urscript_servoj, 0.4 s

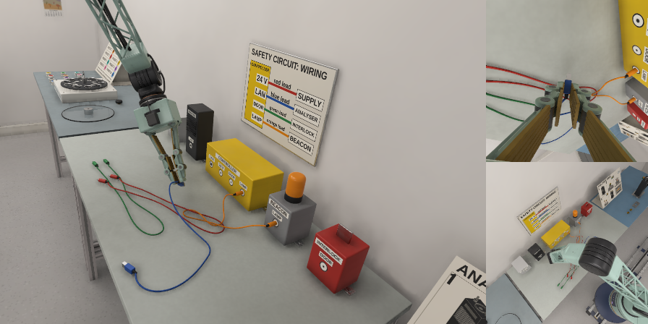R joints 13 38 112 -51 50 9, 642 -342 85, -23 -56 -80, 38 -81 45, 12. Torso joints 49. Base. Camera -106 -872 626, 82 34 -46, 43 -90 11
servoj([0.2198, 0.6651, 1.9583, -0.8819, 0.8750, 0.1551])
rq_move(238)
set_torso([0.049])
set_base([0.000, 0.000, 0.0000])

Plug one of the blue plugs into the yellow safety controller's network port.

servoj([0.1052, 0.7793, 1.8781, -1.0300, 1.0952, 0.5290])
rq_move(255)
set_base([0.000, 0.000, -0.0002])
